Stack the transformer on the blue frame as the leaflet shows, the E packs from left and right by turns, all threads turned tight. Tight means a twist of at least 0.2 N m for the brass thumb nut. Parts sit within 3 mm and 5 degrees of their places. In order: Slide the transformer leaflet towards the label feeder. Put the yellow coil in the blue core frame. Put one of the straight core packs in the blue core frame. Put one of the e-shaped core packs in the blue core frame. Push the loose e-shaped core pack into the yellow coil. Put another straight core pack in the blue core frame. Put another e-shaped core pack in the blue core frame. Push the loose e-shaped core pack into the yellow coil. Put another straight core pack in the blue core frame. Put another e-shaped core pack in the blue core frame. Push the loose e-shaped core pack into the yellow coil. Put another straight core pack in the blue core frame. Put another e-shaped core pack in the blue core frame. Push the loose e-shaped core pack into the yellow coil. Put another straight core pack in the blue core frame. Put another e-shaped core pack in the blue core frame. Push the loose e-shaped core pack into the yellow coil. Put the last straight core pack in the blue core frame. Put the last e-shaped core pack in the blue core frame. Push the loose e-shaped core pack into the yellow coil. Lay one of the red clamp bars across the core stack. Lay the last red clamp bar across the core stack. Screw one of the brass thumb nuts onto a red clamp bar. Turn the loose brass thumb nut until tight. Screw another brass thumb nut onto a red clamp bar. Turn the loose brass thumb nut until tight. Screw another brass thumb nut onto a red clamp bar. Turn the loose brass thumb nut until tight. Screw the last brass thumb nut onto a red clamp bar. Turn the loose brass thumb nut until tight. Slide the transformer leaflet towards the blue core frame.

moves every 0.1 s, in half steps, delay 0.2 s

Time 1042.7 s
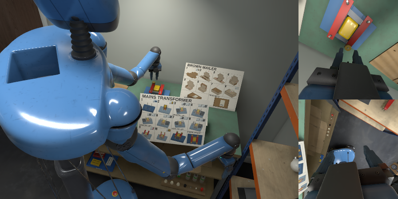C540 R599746403500600500536500407094e525704378 L518734588500600500402500482032e475687521

R500460500e500460500 L500460500e502460500
R500460500e500460500 L500460500e500460500
R500462500e500460500 L500462500e500460500
R498462498e500460500 L500462498e500460500
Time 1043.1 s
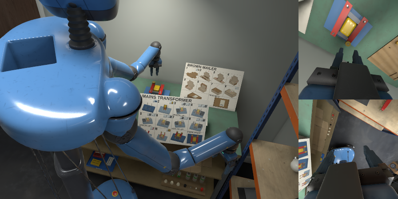C540 R599736403500600500536500407094e525695378 L517725588500600500402500482032e475678521

R498466498e498460498 L500466498e500460498
R500480500e498470498 L500480500e500470498
R500494500
hold
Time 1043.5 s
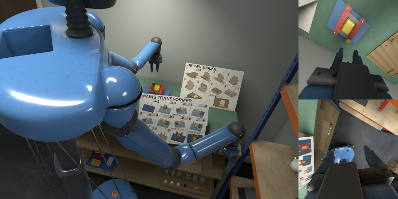C540 R599727402500600500536500407094e525686378 L518716588500600500402500482032e475669521

L500498500
hold
hold
L471508492500482500504
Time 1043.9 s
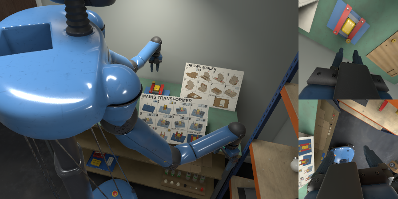C540 R599728403500600500536500407094e524685378 L518716588500600500402500482032e475667521

L441520483500460500500
L414530476500442500500
L396534471500430502500
L385538468500424502500
